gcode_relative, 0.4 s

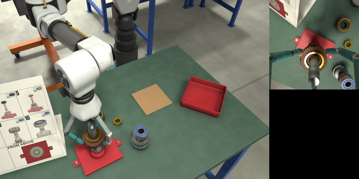R 724 -455 115, 0 0 -100, 1 100 0, 69, tips 0 -41 199, 35 21 199, -36 21 199. Base. Camera 1122 -508 765, -59 30 -75, 46 89 -1

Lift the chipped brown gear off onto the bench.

G91 G1 X-1.2 Y1.0 Z76.0 A0.0 B0.0 C0.0 S54.9
